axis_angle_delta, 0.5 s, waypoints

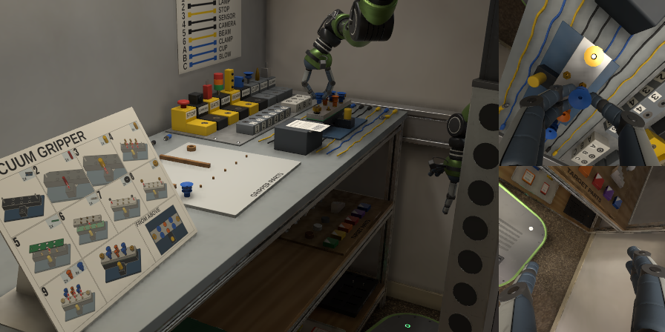R 147 -237 720, 44 -24 -87, 64 -60 49, 126, tips 0 -75 146, 12 74 147, -12 74 147. L 550 -108 984, -4 -5 -100, 71 71 -7, 16, tips 0 17 146, 12 -17 147, -12 -16 146. Base. Camera -614 1408 1440, 66 -67 -35, -71 -70 1

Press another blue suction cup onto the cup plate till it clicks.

right position: 0.0 0.1 0.0; rotation: 0.62 -0.76 0.19 0.1; thumb: 0.0 0.0 0.0; index: 0.0 0.0 0.0; middle: 0.0 0.0 0.0
left position: 0.0 0.2 0.0; rotation: 0.75 0.02 0.66 0.7; gripper: 0.2; thumb: 0.0 -1.0 -0.3; index: 0.0 0.9 -0.3; middle: 0.0 0.6 -0.2
base: 0.0 0.1 0.0
